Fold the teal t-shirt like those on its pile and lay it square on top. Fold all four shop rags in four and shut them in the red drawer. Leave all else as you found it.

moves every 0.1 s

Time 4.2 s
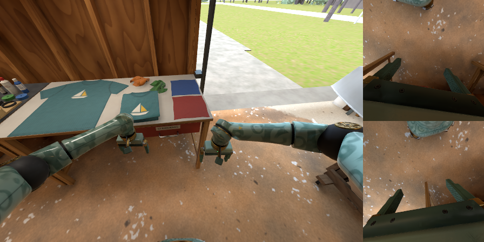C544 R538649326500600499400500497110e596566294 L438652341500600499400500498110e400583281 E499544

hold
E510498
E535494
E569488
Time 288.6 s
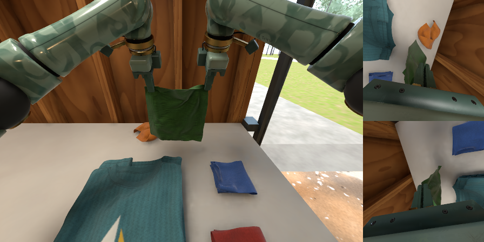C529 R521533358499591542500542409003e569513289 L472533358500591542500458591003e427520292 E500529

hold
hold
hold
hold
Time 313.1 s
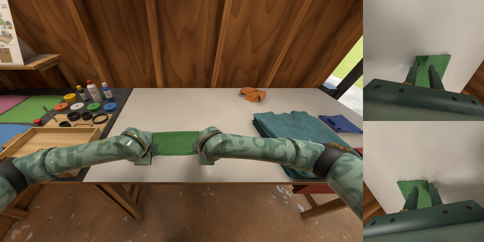C543 R520620325501587549498549413028e591576289 L466620326501587549502451587027e396579280 E500543

R500498484492500500500 L500498484492500500500
R500497486491499500504 L500497486492500501504
R502492493490497499500 L498493492490499501500
R503487500490494498504 L496487499489499500504
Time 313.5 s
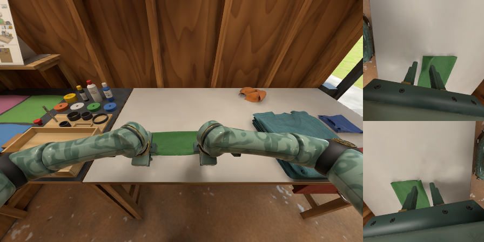C543 R521618321501593537501537407035e591573290 L466618322500593537501463593035e396576282 E500543

R504483504489492498500 L494484503489499500500
R504482505488491498503 L494483503489499500503
R505482504489491498500 L495483503488499501500
R504483504490491498500 L494482504489500501500
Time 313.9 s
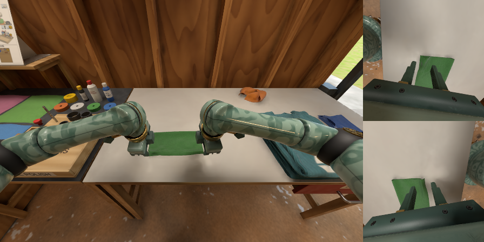C543 R523611323500598522514521403038e592566292 L464611323500598521500479598038e397569286 E500543

R504487505492488498500 L488482504492500500500
R503491506495484498503 L481483503496500500503
R502494506498482498500 L477484503497500500500
R502494506499481498500 L477484504
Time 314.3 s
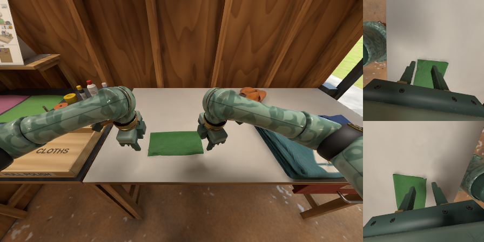C543 R524607326499599515537514408041e592563293 L456604325500599515500485599041e393562285 E500543

R503495506498481498500 L477484504497500500500
R503495506498482498500 L477484504497500501500
R503495506498482498500 L477484504497500501500
R502494506498481499503 L477484504498500500504
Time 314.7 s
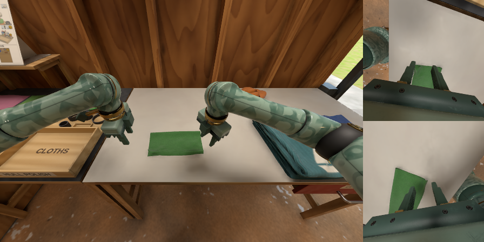C543 R525605329498599511560510421041e591563293 L446597327500599511501489599041e388557282 E500543

R502493506498481499500 L477484504498500500500
R503494506498482498500 L477484504497499500504
R503494506498482498500 L478483504497499501500
R503495506498481498503 L478483504497500501500
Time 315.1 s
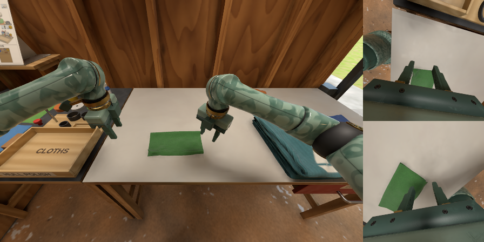C543 R526603331497600507580506440047e590563294 L437590328500600507500493600046e384553279 E500543

R503494506498481498500 L477484504
R503494506498482498500e494502502 L477484504498500500500
R502494506498482499500 L477484503497500500500
R503495506498481499500 L478484504497500500503
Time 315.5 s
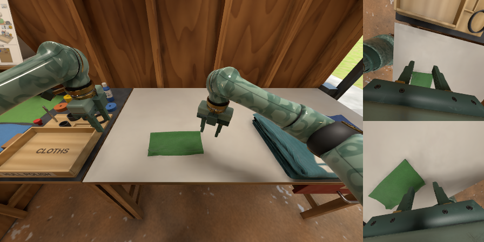C543 R527601334498600503593503463047e588563295 L427584330501600503500497600047e381548277 E500543

R504494506498481498500 L478484504497500501500
R503494505498483498503 L479485503497500501500
R501496503499489499500 L486490502
R500498501 L495496500
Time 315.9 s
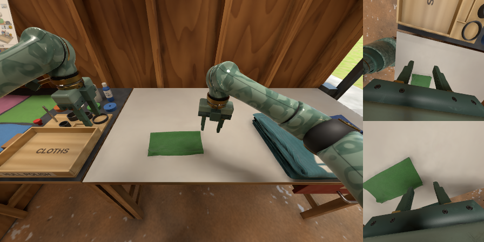C543 R528599336500600500599500483050e586562296 L420579331500600500500500600049e379544276 E500543

hold
hold
hold
hold
R495513503500497502497
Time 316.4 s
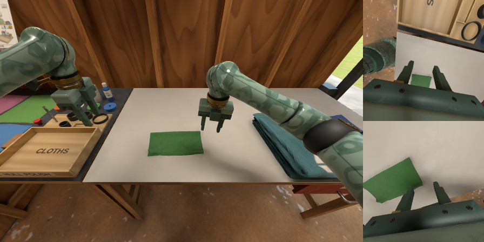C543 R528599336500600500598500483050e586562296 L420579331500600500500500600049e379544276 E500543

R489527507500494504500
R485536509500492504500
R485535510501492505500
R485534509501492505500
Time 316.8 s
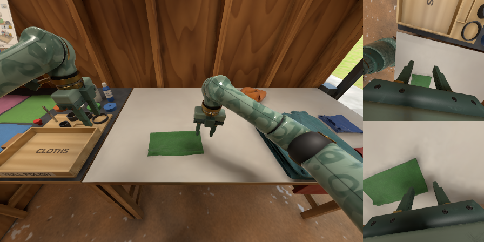C543 R523612340494600499600506493047e580573294 L421579331500600500500500600049e379544276 E500543

R486532508501493505500
R491524505501495503500e487521493
R496516502e494514494
R499510500
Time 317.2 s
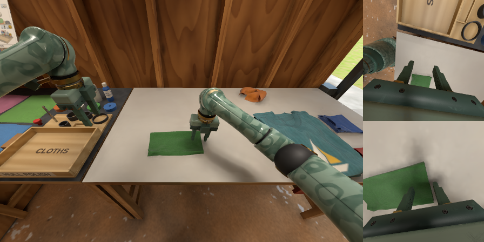C543 R519622342490599499599510500047e574581292 L421579331500600500500500600049e379544276 E500543

R500509499
R500509499
R500509500501500500495
R500506500
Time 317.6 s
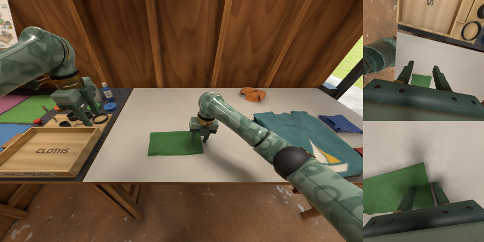C543 R519625342490599500599510500043e574583291 L421579331500600500500500600049e379544276 E500543

R498506500500500501496
R497506500
R495505500500500501496
R494505500
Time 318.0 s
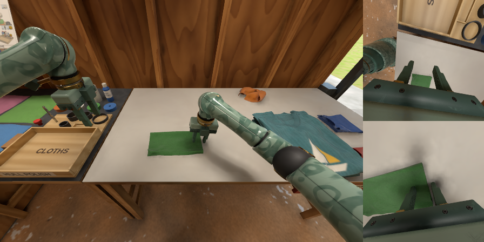C543 R519625343492600500600508500038e573582292 L420579331500600500500500600049e379544276 E500543

R493505500500500502494 L499500501
R492504500
R492504500500499503494
R492504500
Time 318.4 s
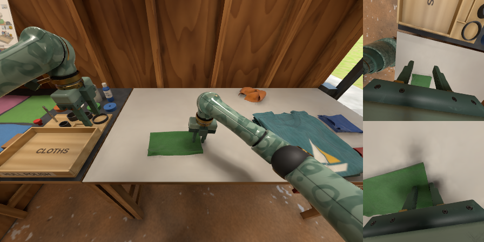C543 R518625342492600500600508499031e572582292 L420579331500600500500500600049e379544276 E500543

R493504500500499503493
R493504500
R493504500500500502495
R493503499
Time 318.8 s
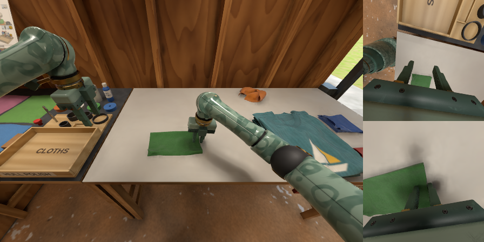C543 R518625342492600500600508499023e572582292 L420579331500600500500500600049e379544276 E500543

R493503499500500502494
R493503499500499503500
R495503500500499502495
R495503500
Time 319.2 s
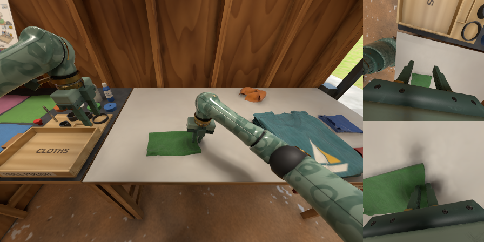C543 R516625342491600500600509500016e571582292 L420579331500600500500500600049e379544276 E500543

R495503500500500501492
hold
R498503499500500501495
R498503499500500501495
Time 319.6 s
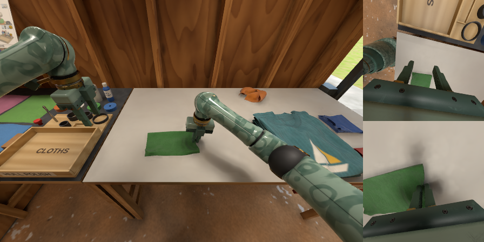C543 R515625342490599500599510500008e571582292 L420579331500600500500500600049e379544276 E500543

R498504499
hold
hold
R497497499500500498500
R494490499500500496500
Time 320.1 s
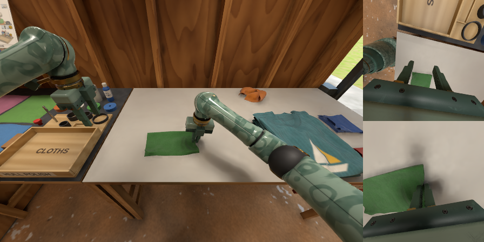C543 R514624342490599500599510500006e570582292 L420579331500600500500500600049e379544276 E500543

R493485499500500495500
R494483499500500495500
R494482499500500495500
R494483500500500495500
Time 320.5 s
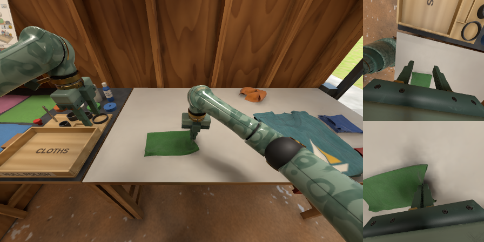C543 R512618342497600500600503500003e567576295 L420579331500600500500500600049e379544276 E500543

R496489500
hold
hold
hold
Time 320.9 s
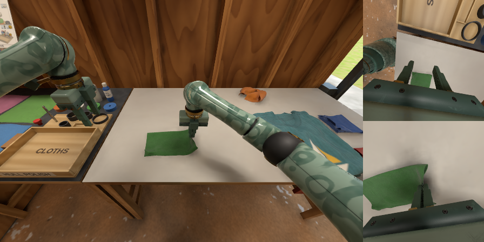C543 R511615342500600500600500500003e565574296 L420579331500600500500500600049e379544276 E500543

hold
R496495499 L490494500
R492490499501500500500 L481489500
R489487499502500500500 L476486499
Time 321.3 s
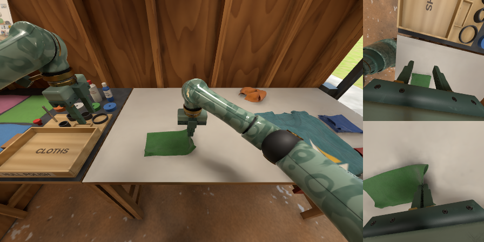C543 R509613342500600501600500500003e564573297 L417577331500600500500500600049e378543274 E500543

R489487499502500500500 L475486499
R490487499502500500500 L476486500
R490487499502500500500 L476487500
R489487499502500500500 L476487500
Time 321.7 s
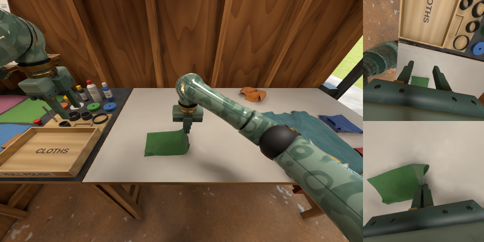C543 R504607342500600504600500500003e562569298 L405571331500600500501500600049e375540271 E500543

R489487499502500500500 L477487500
R486490499502500500500 L485491499
R481491498502500500500
R478492498502500500500
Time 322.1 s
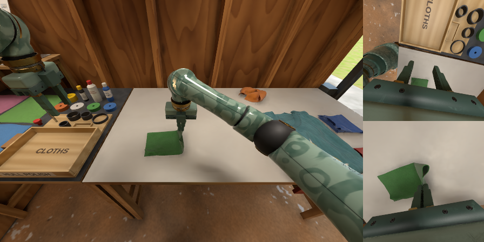C543 R499604342500600506600500500003e557566299 L400568331500600500500500600049e374539269 E500543

R478491498503500500500
R478491498503500500500
R478492498503500500500
R476499498503500500500e477501497
